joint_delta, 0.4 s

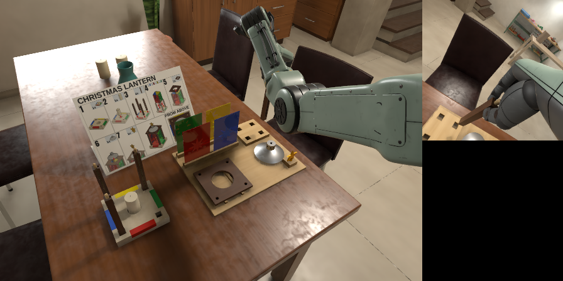R joints -33 47 58 -34 -91 65, 746 302 287, 0 0 -100, 80 -61 0, 3, tips 19 39 148, 21 70 150, 8 53 77, -13 50 69. Torso joints 753. Base. Camera -152 191 809, 68 26 -69, 37 -93 1

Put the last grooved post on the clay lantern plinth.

R500499494500506504497t503522492i504478491m500500500r499502499 T545 B500500500
